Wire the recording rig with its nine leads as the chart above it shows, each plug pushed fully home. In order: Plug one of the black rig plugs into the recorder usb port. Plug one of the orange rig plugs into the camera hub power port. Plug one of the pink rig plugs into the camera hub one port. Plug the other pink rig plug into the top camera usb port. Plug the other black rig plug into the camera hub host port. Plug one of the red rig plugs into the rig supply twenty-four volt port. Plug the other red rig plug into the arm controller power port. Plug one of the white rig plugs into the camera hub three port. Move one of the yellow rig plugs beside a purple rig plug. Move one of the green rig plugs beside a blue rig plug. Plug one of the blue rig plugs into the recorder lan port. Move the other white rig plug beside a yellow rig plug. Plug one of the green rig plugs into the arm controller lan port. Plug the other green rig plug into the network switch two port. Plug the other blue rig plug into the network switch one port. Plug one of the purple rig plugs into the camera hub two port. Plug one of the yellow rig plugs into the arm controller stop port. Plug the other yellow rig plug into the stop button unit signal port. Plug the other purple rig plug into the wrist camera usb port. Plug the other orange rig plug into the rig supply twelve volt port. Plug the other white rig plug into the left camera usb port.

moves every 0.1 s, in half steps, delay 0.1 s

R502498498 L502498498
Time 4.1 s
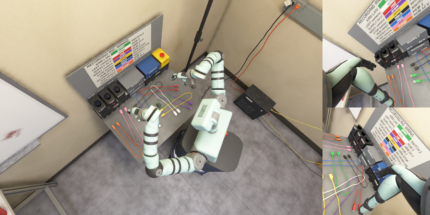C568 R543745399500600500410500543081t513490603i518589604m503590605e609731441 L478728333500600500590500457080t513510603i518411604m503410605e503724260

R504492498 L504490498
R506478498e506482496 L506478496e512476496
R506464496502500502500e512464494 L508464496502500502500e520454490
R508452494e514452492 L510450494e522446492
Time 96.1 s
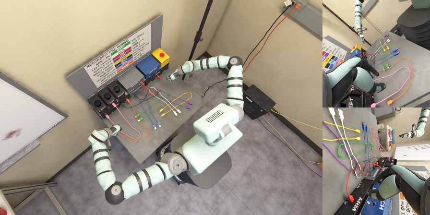C568 R530778427459581542429500430010t513523604i513556606m505536562e623704410 L445762315500600500439500421012t513478604i513443605m505463562e461701235

hold
hold
hold
B500503500
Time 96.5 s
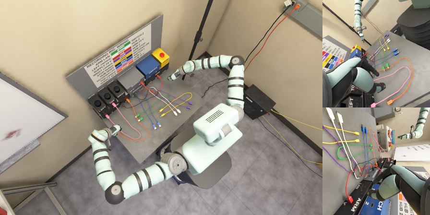C568 R530777426459581541429500429010t513523604i513556606m505536562e624702409 L445762315500600500439500421012t513478604i513443605m505463562e461701235

B499511502
B498522504
B496532505
B495541507
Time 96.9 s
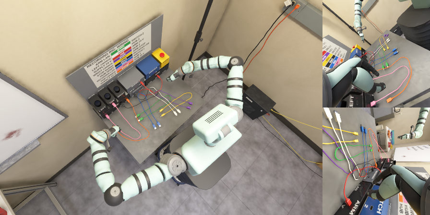C568 R527777424458581540430499429010t513523604i513556606m505536562e619702406 L443761312500600499440499420012t513478604i513443605m505463562e458701231

B494550508
B494557509
B493561510
B493564510
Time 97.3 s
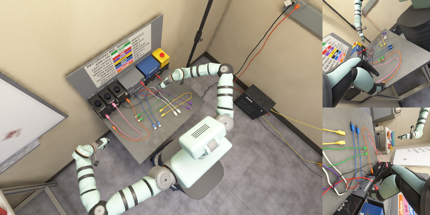C568 R508777406457581540431500427010t513523604i513556606m505536562e601702392 L426762293500600500442500419012t513478604i513443605m505463562e444701213

R502496498 B493565510
B492565511
B492562511
B494557509
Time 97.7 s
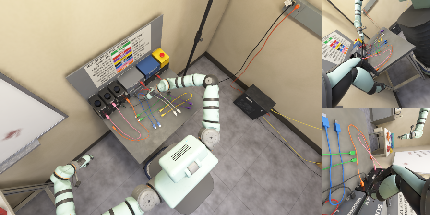C568 R483777384456581539434500425010t513523604i513556606m505536562e578702373 L405762268500600500444500417012t513478604i513443605m505463562e426701189

B495551508
B495543507
B496534506
B497524504
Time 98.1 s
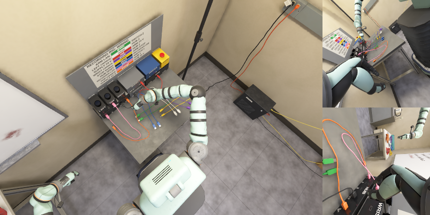C568 R464777365456581538436500423010t513523604i513556606m505536562e560702357 L389762246500600500446500416012t513478604i513443605m505463562e413701169

B499514502
hold
hold
hold
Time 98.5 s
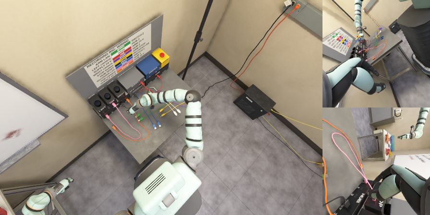C568 R459777359455581537436500423010t513523604i513556606m505536562e554702352 L385762240500600500447500415012t513478604i513443605m505463562e408701163

hold
R500496494500500500500
R500496494
hold
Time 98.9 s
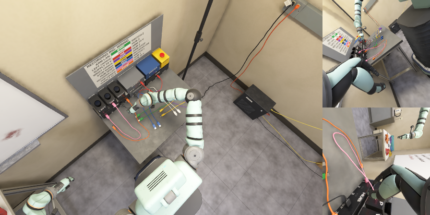C568 R459777360455581537436500423010t513523604i513556606m505536562e554702352 L385762241500600500447500415012t513478604i513443605m505463562e408701163

hold
hold
R522504502500518500500t500498500i500501500
R540510502500536500500
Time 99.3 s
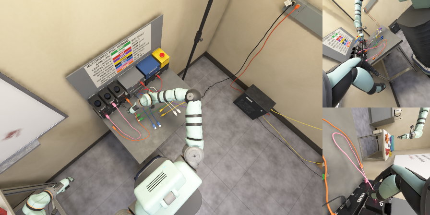C568 R459777359455581537436500423010t513523604i513556606m505536562e554702352 L385762241500600500447500415012t513478604i513443605m505463562e408701163

R550512501500550500500
R560516503500560500500
R564518507500564500500
R564520509500564500500e506490496
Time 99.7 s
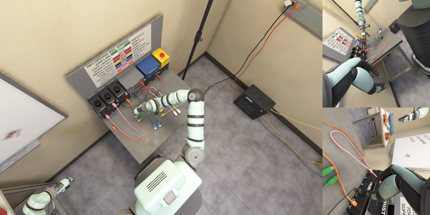C568 R472781361473582551410499456013t513521604i513557606m505537562e555692348 L385762241500600500447500415012t513478604i513443605m505463562e408701163

R566520511500566498500e516516506
R568520511500566498500e522532512
R566520509500564498500e524544516
R566520509500564498500e518550516
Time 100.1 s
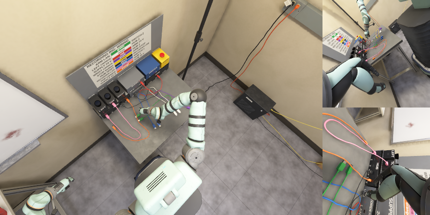C568 R485785363498582557400499497013t513521604i513557606m505537562e560696349 L385762241500600500447500415012t513478604i513443605m505463562e408701163

R566520509502564498500e514554516
R564520511502566500500e504548514
R564520511500566500500
R564520511500564500500
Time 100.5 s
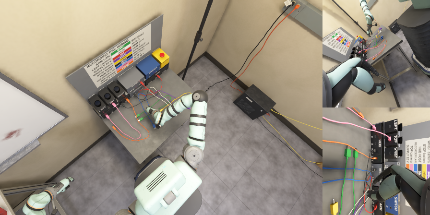C568 R502791366528582550414499550013t513521604i513557606m505537562e564707353 L385762241500600500447500415012t513478604i513443605m505463562e408702163

R564520513500564500500
R564520513500566498500
R566518513500566498500
R566520513500566500500e480506502
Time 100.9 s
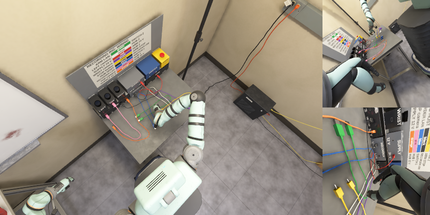C568 R517796368549582530447500585013t513521604i513557606m505537562e561710353 L385762241500600500447500415012t513478604i513443605m505463562e408702163

R566520515500566500500
R566520515500566500500
R566520515500566500500
R566520515500566500500e512522504 Le498500502
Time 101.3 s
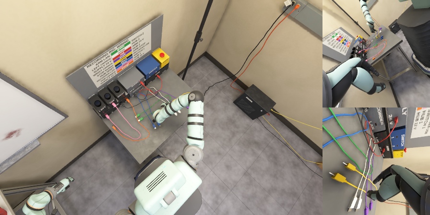C568 R530800370557582507488500599013t513521604i513557606m505537562e560711354 L385762241500600500447500415012t513478604i513443605m505463562e408701163

R560520513500564500500e514526504
R554518511500564500500 Le498498504
R550516511500564500500
R544514509500562500500
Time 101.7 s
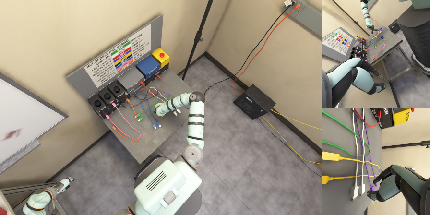C568 R544805373552582476542500591013t513521604i513557606m505537562e563715354 L385762241500600500447500415012t513478604i513443605m505463562e408701163

R538514508500552500500
R530510506500538500500
R516504502500520500500
R506498500502506500500
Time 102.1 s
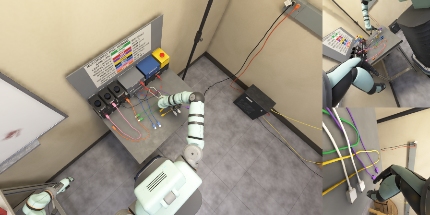C568 R550808374541582460570501572013t513521604i513557606m505537562e563717355 L385762241500600500447500415012t513478604i513443605m505463562e408701163

hold
R502498498500500500500
R500500498
R500514500
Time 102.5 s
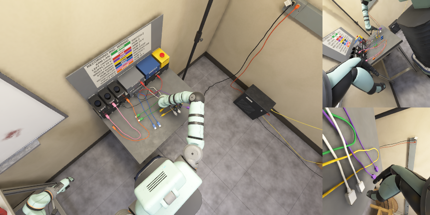C568 R551808374540582459572500570013t513521604i513557606m505537562e563717355 L385762241500600500447500415012t513478604i513443605m505463562e408701163

R500528500500498500500
R500534500
R502532500
R502524498
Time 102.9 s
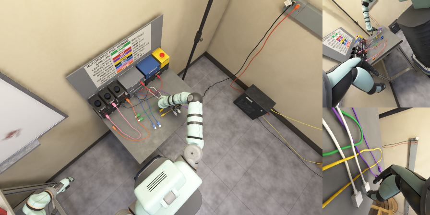C568 R551814374540582459571500570013t513521604i513557606m505537562e561721355 L385762241500600500447500415012t513478604i513443605m505463562e408701163

R500514498
R502506498
hold
hold
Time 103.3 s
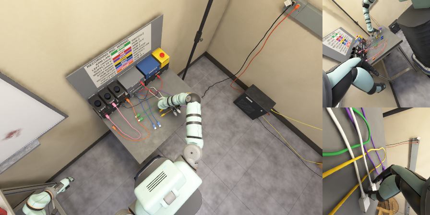C568 R551818374540582459571500570013t513521604i513556606m505537562e559724356 L385762241500600500447500415012t513478604i513443605m505463562e408701163

hold
Rt500502500i500497500
Rt500505500i500494500
hold
Rt500505500i501493500
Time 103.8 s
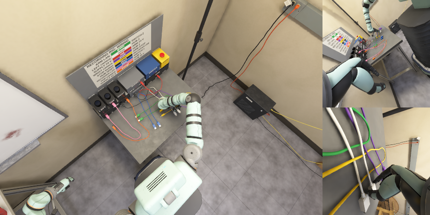C568 R551818374540582459571500570008t513525604i513553606m505537562e559724356 L385762241500600500447500415012t513478604i513443605m505463562e408701163

Rt500502500i501493499
Rt500505499i501492498m500500499
Rt501512496i502487495m500500497
Rt502518493i503482492
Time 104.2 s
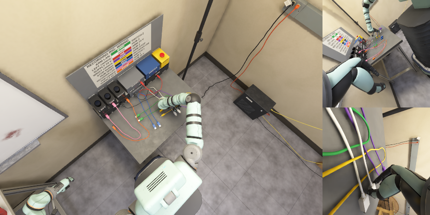C568 R551818374540582459571500570006t513525605i513551606m505537562e559724356 L385762241500600500447500415012t513478604i513443605m505463562e408701163

R500498500m500500497
R498488500500498500500t501512496i502488495m500500497
R496476500500494500500t500507498i501493498
R482462498500482500500m500500497
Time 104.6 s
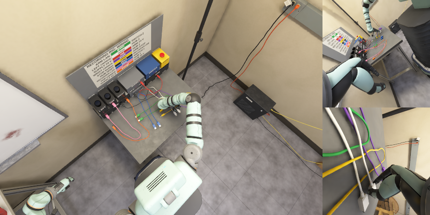C568 R550817374541582460570500571005t513526604i513550605m505537558e559723356 L385762241500600500447500415012t513478604i513443605m505463562e408702163

R464452498500468500500
R446450497500454500500t501507498m500500497
R434450495500444500500t501508498i501491497
R426460491500440498500m500500498
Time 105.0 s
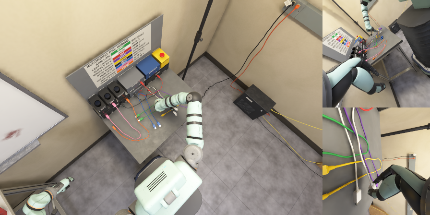C568 R541807374550582473548500588006t513526604i513551606m505537555e559717355 L385762241500600500447500415012t513478604i513443605m505463562e408701163

R424472485498438498500t501510497i502489496m500501498
R420484481498438500500t501509498i501491497
R418492477500438500500t501510497i501490496
R418498473500438500500t502512497i502489496
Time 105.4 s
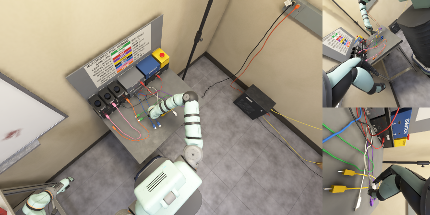C568 R523802372558581499502500600006t513525604i513550605m505538553e553714355 L385762241500600500447500415012t513478604i513443605m505463562e408701163

R418498473500438502500t501514496i502487495
R418498473500438502500t502516495i503485495
R420498473500438500500t501517494i503484493
R420500475500438500500
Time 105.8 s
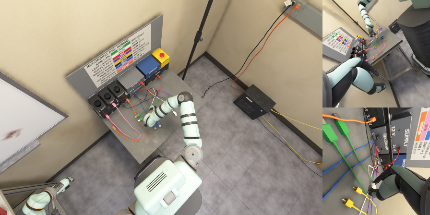C568 R502802366551581529451500587005t513526604i514550605m505538553e544716354 L385762241500600500447500415012t513478604i513443605m505463562e408702163

R422500475498436502500i502483493
R422500475498436502500
R422498477500438502500
R422498479500438502500
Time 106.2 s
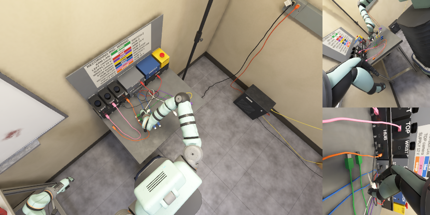C568 R486802362535581547419501559005t513527604i513550605m505538553e542718354 L385762241500600500447500415012t513478604i513443605m505463562e408702163

R426500481500436502500e490498498
R430504487498436502500e492496498
R432506497498436502500e494500498
R436508503500436502500
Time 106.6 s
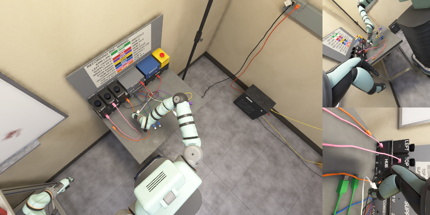C568 R468803359510581558401501516005t513527604i513551605m505538553e539718354 L385762241500600500447500415012t513478604i513443605m505463562e408702163

R440510507500436500500
R442512511498436500500
R440510511498436502500
R442512511498440502500
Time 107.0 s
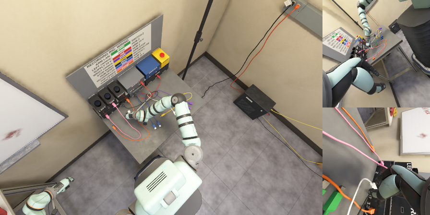C568 R453805360482580557405501468005t512527604i513550605m505538553e537719353 L385762241500600500447500415012t513478604i513443605m505463562e408701163

R446512513498444502500
R456512515500456502500
R466512514500470502500
R480512512498484502500
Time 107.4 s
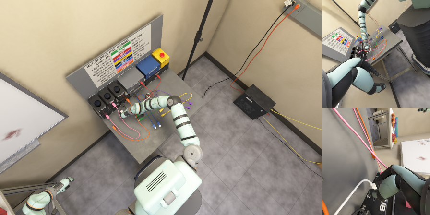C568 R440809362462580546424501435005t511526604i513550605m505538553e531725352 L385762241500600500447500415012t513478604i513443605m505463562e408701163

R490510508
R496504506
hold
Rt503514496i503485495
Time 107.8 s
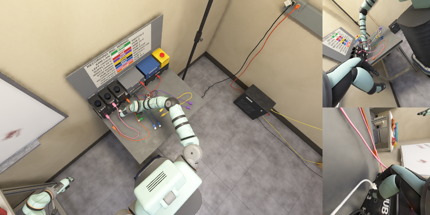C568 R438811364459581543427500432005t511526604i513550605m505538553e529730351 L385762241500600500447500415012t513478604i513443605m505463562e408701163

Rt503509498i502490497
Rt502507498i501491497
hold
hold
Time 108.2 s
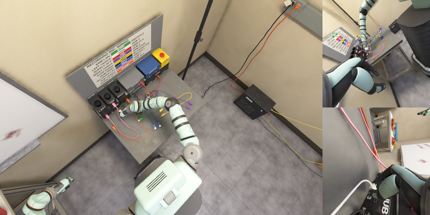C568 R438811364459581543427500432006t511525604i513550605m505538553e529730351 L385762241500600500447500415012t513478604i513443605m505463562e408701163

hold
hold
hold
hold
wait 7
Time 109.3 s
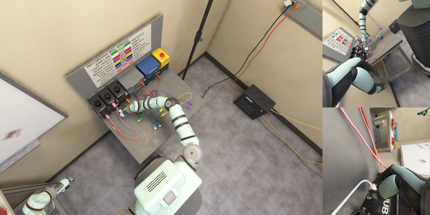C568 R438811364459581543427500432007t511524604i513549605m505538553e529730351 L385762241500600500447500415012t513478604i513443605m505463562e408701163

hold
hold
R496498504500504500500
R490498512498508502500
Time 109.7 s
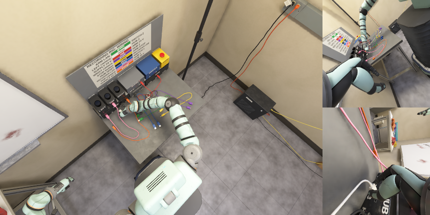C568 R438811364460581543427500432007t511524604i513549605m505538553e528730351 L385762241500600500447500415012t513478604i513443605m505463562e408701163

R486498514498510502500
R488498512498508502500t503511497i502490497
R494498508t503513497i502489496
R500498502500502502500t503515496i502487495
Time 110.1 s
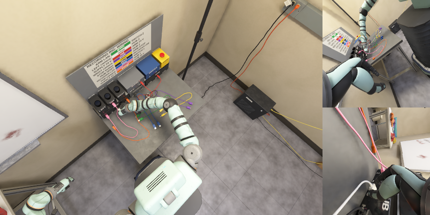C568 R435811367461581544423498436006t511524604i513549605m505538553e526732350 L385762241500600500447500415012t513478604i513443605m505463562e408701163

Rt503517495i502486494
Rt504518495i503484494
R502496500t504513497i502489497
Rt503509498i500493498
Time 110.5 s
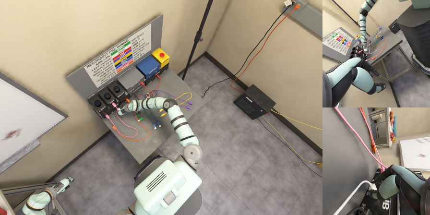C568 R435811367461581545423498437006t510525604i515548605m505538553e526732350 L385762241500600500447500415012t513478604i513443605m505463562e408701163

Rt503509498i499492497
R500496498t503510498i500491497
hold
R502496500
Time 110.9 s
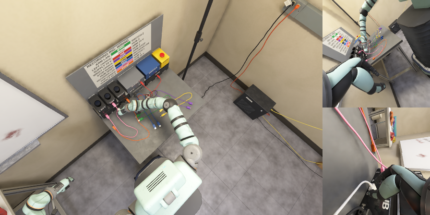C568 R434811367461581545423498437006t510524605i514549606m505538553e526732350 L385762241500600500447500415012t513478604i513443605m505463562e408701163

hold
hold
hold
hold
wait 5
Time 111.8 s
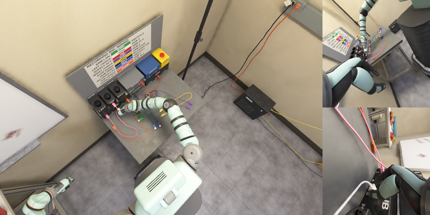C568 R434811367461581545423498437006t510524605i513549606m505538553e526732350 L385762241500600500447500415012t513478604i513443605m505463562e408701163

hold
hold
hold
R500496502498504502500
R496496506496508506500
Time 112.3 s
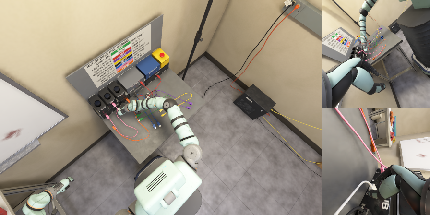C568 R434811367461581545422497437006t510524605i513549606m505538553e526732350 L385762241500600500447500415012t513478604i513443605m505463562e408701163

R494496508496506504500t503512497i501490497
R492498510498504502500t504514496i502488496
R492496506t504516496i502487495
R494494502t504518495i503485494
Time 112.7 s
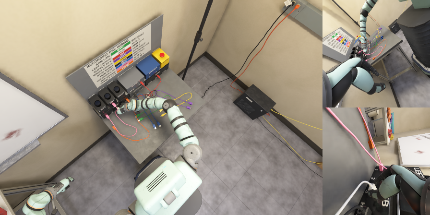C568 R433811369461581544420494440006t511524605i514548606m505538553e525734349 L385762241500600500447500415012t513478604i513443605m505463562e408701163

R494496502t503519494i502484493
Rt503521493i503483493
hold
R500496504
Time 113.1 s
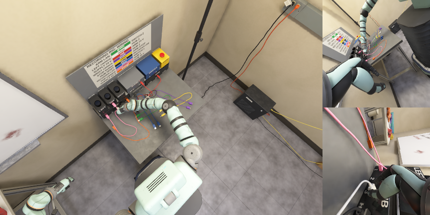C568 R432811369461581544420494441006t512524605i513547605m505538553e524734349 L385762241500600500447500415012t513478604i513443605m505463562e408701163

hold
hold
hold
hold
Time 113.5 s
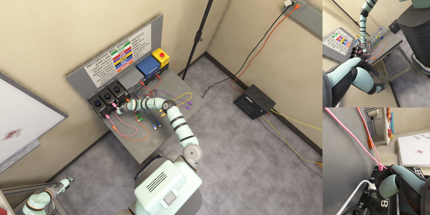C568 R432811369461581544420494441006t512524605i514547605m505538553e525734349 L385762241500600500447500415012t513478604i513443605m505463562e408701163

R498498506t503525491i503479490
R496496510t505536483i506470481
R494498514t506539479i507467477
R494498516i506467477
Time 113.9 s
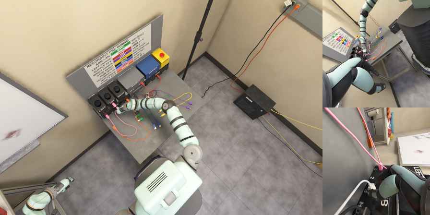C568 R432811370461581544420494440006t512524605i515547605m505538553e524734349 L385762241500600500447500415012t513478604i513443605m505463562e408701163

R494498518t506540479
R494498520
R494500514
R496500512
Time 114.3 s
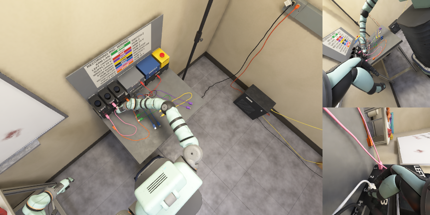C568 R431811371461581544420494440005t512524605i515546605m505538553e523735348 L385762240500600500447500415012t513478604i513443605m505463562e408701163

R498498506
R502498500
R502498500
hold
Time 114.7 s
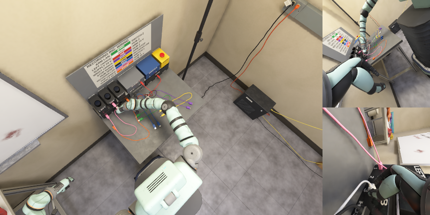C568 R431811370461581544420494441005t511524605i514546605m505538553e523735348 L385762241500600500447500415012t513478604i513443605m505463562e408701163

hold
R502496502t506539480i507467478
Rt505532486i505475486m500500502
Rt503513496i501494497m500499504
